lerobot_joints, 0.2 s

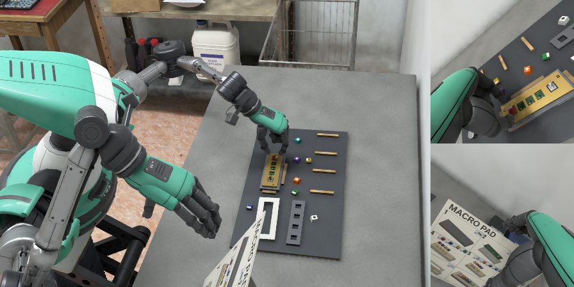R joints 138 54 -62 91 -92 114 -144, 469 -279 387, 0 0 -100, 100 0 0, 96, tips 15 -12 123, 21 106 124, 4 106 125, -13 107 122, -28 104 102. L joints 85 76 -59 124 65 -76 49, 524 269 57, 1 -1 -100, -100 -2 -1, 9, tips 15 -29 125, 16 -65 126, 7 -42 72, -10 -39 65, -21 -39 59. Torso joints 147. Base. Camera 743 -859 1077, -25 72 -65, 97 24 -10
{"right_j1.pos": 137.7, "right_j2.pos": 54.4, "right_j3.pos": -62.4, "right_j4.pos": 90.9, "right_j5.pos": -92.2, "right_j6.pos": 114.3, "right_j7.pos": -144.5, "right_grip.pos": 100, "right_thumb_x.pos": 14.9, "right_thumb_y.pos": -12.0, "right_thumb_z.pos": 123.1, "right_index_x.pos": 21.1, "right_index_y.pos": 105.6, "right_index_z.pos": 124.2, "right_middle_x.pos": 3.9, "right_middle_y.pos": 106.3, "right_middle_z.pos": 125.3, "right_ring_x.pos": -12.5, "right_ring_y.pos": 106.7, "right_ring_z.pos": 121.6, "right_little_x.pos": -28.1, "right_little_y.pos": 104.4, "right_little_z.pos": 102.2, "left_j1.pos": 84.7, "left_j2.pos": 76.1, "left_j3.pos": -59.5, "left_j4.pos": 124.3, "left_j5.pos": 64.6, "left_j6.pos": -76.1, "left_j7.pos": 48.9, "left_grip.pos": 10, "left_thumb_x.pos": 15.4, "left_thumb_y.pos": -29.4, "left_thumb_z.pos": 124.9, "left_index_x.pos": 15.5, "left_index_y.pos": -65.1, "left_index_z.pos": 125.6, "left_middle_x.pos": 6.6, "left_middle_y.pos": -42.1, "left_middle_z.pos": 72.1, "left_ring_x.pos": -9.9, "left_ring_y.pos": -39.4, "left_ring_z.pos": 65.4, "left_little_x.pos": -21.0, "left_little_y.pos": -38.7, "left_little_z.pos": 59.2, "t1.pos": 146.7, "forward.pos": 0.0, "left.pos": 0.0, "turn_left.pos": 0.0}

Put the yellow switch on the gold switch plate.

{"right_j1.pos": 137.7, "right_j2.pos": 54.4, "right_j3.pos": -62.4, "right_j4.pos": 90.8, "right_j5.pos": -92.2, "right_j6.pos": 114.2, "right_j7.pos": -144.5, "right_grip.pos": 100, "right_thumb_x.pos": 14.9, "right_thumb_y.pos": -12.0, "right_thumb_z.pos": 123.1, "right_index_x.pos": 21.1, "right_index_y.pos": 105.6, "right_index_z.pos": 124.3, "right_middle_x.pos": 3.9, "right_middle_y.pos": 106.3, "right_middle_z.pos": 125.3, "right_ring_x.pos": -12.6, "right_ring_y.pos": 106.7, "right_ring_z.pos": 121.6, "right_little_x.pos": -28.1, "right_little_y.pos": 104.3, "right_little_z.pos": 102.2, "left_j1.pos": 86.6, "left_j2.pos": 73.0, "left_j3.pos": -58.7, "left_j4.pos": 123.0, "left_j5.pos": 62.7, "left_j6.pos": -82.2, "left_j7.pos": 54.4, "left_grip.pos": 10, "left_thumb_x.pos": 15.5, "left_thumb_y.pos": -29.2, "left_thumb_z.pos": 124.9, "left_index_x.pos": 15.5, "left_index_y.pos": -65.0, "left_index_z.pos": 125.5, "left_middle_x.pos": 6.6, "left_middle_y.pos": -43.0, "left_middle_z.pos": 73.9, "left_ring_x.pos": -9.8, "left_ring_y.pos": -40.2, "left_ring_z.pos": 65.4, "left_little_x.pos": -20.7, "left_little_y.pos": -38.7, "left_little_z.pos": 59.4, "t1.pos": 146.7, "forward.pos": 0.0, "left.pos": 0.0, "turn_left.pos": 0.0}
